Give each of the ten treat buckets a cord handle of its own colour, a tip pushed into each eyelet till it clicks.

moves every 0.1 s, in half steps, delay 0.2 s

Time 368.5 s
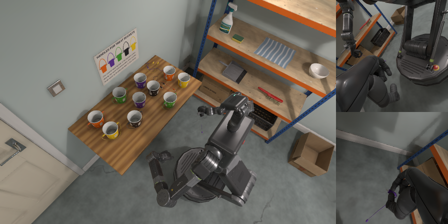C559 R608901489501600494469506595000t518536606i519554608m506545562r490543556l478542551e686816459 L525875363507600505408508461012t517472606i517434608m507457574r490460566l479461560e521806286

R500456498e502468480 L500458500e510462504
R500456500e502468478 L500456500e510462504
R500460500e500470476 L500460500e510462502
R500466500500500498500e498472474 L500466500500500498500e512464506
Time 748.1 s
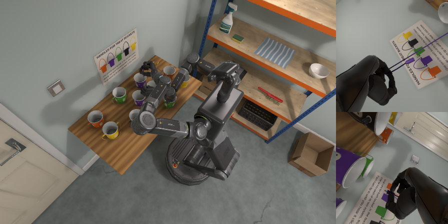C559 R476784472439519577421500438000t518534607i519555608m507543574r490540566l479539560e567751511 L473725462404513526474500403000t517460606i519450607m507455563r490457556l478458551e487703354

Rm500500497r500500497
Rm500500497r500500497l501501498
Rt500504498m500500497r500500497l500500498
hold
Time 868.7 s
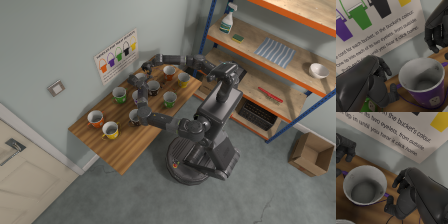C559 R477810534488598486424500564011t518528607i517566608m507544574r490540566l479539560e582760522 L452810509486591540569538438011t517471606i517434608m506457574r490460566l479460559e483759396

R536476475500462498500 L532472471490528502500
R540482473500460498500e534492519 L535480469490532502500
R540484473500460498500 L537482469490534502500
R538482473500460498500 L537480469490534502500
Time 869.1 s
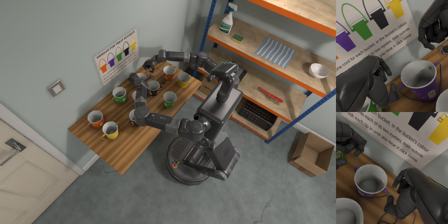C559 R482804530492598485412500548011t518528607i517566608m507544574r490540566l479539560e587759525 L457804504490592537559536428011t517471606i517434608m506457574r490460566l479460559e481753391

R538484473500458498500 L539482469490534502500
R540484473500458498500 L537482467490534502500
R538484473500460498500 L539484469490534502500
R538484473500460498500 L537482467488532502500
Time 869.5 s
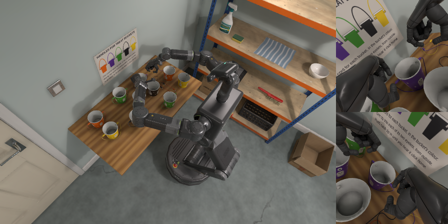C559 R490801525498599484402501522011t518528607i517566608m507544574r490540566l479539560e593758529 L464801498496594533540531414011t517471606i517434608m506457574r490460566l479460559e478744385

R538484471500458498500 L539484469488532502500
R540488473500458498500 L537486469490534502500
R538494471500460498500 L539490469490534502500
R538500471500460498500 L539492467490534502500e494516482
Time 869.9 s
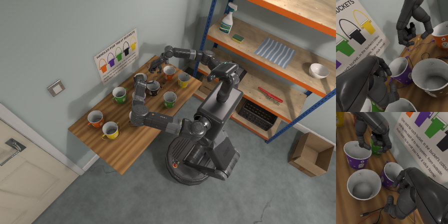C559 R497798520503599484400503494011t518528607i517566608m507544574r490540566l479539560e597758530 L472798492501597526520525405011t517471606i517434608m506457574r490460566l479460559e478734382

R538506471500460498500e506504502 L541494467490534502500e496516484
R540508473500458498500 L539496467490534502500e496520486
R538506473500458498500 L540496471490534502500e498518492
R540512471500460496500 L539504469488534502500e498520496
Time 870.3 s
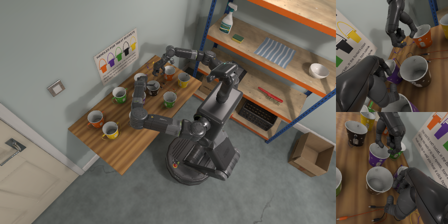C559 R505799515509599486406504467011t518528607i517566608m507544574r490540566l479539560e600760531 L479797486504598519497519402011t517471606i517434608m506457574r490460566l479460559e477736378

R538508471500460498500 L537500469490534502500e498516498
R538508471500460498500 L539500469490534502500e500508500
R538510471500460498500 L539498469490534502500
R538508471500460498500 L539498469490534502500
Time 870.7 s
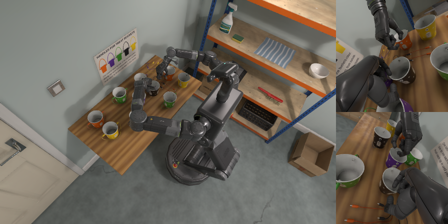C559 R513800510513599490419505442011t518528607i517566608m507544574r490540566l479539560e601761531 L487797480506599510474512404011t517471606i517434608m506457574r490460566l479460559e477739376

R540512471502460498500 L539504469490532502500
R536508475502462498500 L536502473490528502500
R530508479500468498500 L530498477492526502500
R522504484500478498500 L522498482494520502500
